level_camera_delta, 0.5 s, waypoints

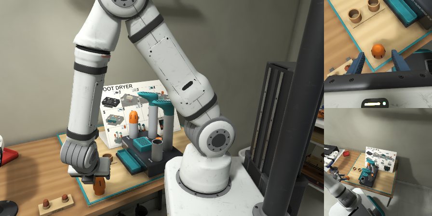R -198 477 624, -3 78 62, 100 0 5, 62. Base. Camera 574, 1 35 94, 100 -3 0

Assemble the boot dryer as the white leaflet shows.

R499545522 B500500500
